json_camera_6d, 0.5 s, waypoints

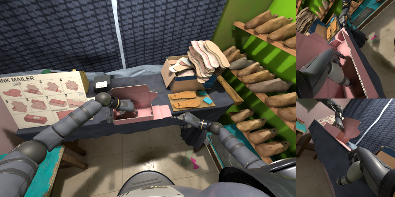R 197 159 743, -56 27 78, -67 -70 -24, 60, tips 15 -4 124, 15 98 125, 6 44 74, -10 40 66, -21 39 60. L -119 101 712, -3 52 85, -97 19 -15, 58, tips 13 3 124, 14 -96 126, 6 -44 73, -10 -41 65, -21 -40 58. Base. Head -10 50. Camera 1375, 0 -65 -76
{"right": {"position": [0.197, 0.159, 0.743], "rotation": [-0.481, 0.661, -0.576, -0.672, -0.700, -0.243], "gripper": 0.060, "thumb": [0.015, -0.004, 0.124], "index": [0.015, 0.098, 0.125], "middle": [0.006, 0.044, 0.074], "ring": [-0.010, 0.040, 0.066], "little": [-0.021, 0.039, 0.060]}, "left": {"position": [-0.119, 0.101, 0.712], "rotation": [0.240, 0.830, -0.503, -0.970, 0.188, -0.152], "gripper": 0.058, "thumb": [0.013, 0.003, 0.124], "index": [0.014, -0.096, 0.126], "middle": [0.006, -0.044, 0.073], "ring": [-0.010, -0.041, 0.065], "little": [-0.021, -0.040, 0.058]}, "base": [0.000, 0.000, 0.000], "head": [-0.176, 0.872]}

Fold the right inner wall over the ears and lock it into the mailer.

{"right": {"position": [0.174, 0.149, 0.732], "rotation": [-0.443, 0.673, -0.593, -0.689, -0.679, -0.256], "gripper": 0.061, "thumb": [0.015, -0.005, 0.124], "index": [0.015, 0.099, 0.125], "middle": [0.006, 0.044, 0.074], "ring": [-0.010, 0.040, 0.066], "little": [-0.021, 0.039, 0.059]}, "left": {"position": [-0.122, 0.110, 0.721], "rotation": [0.238, 0.825, -0.512, -0.971, 0.183, -0.156], "gripper": 0.059, "thumb": [0.015, 0.004, 0.124], "index": [0.014, -0.097, 0.125], "middle": [0.006, -0.044, 0.073], "ring": [-0.010, -0.041, 0.065], "little": [-0.021, -0.040, 0.058]}, "base": [0.000, 0.000, 0.000], "head": [-0.176, 0.872]}
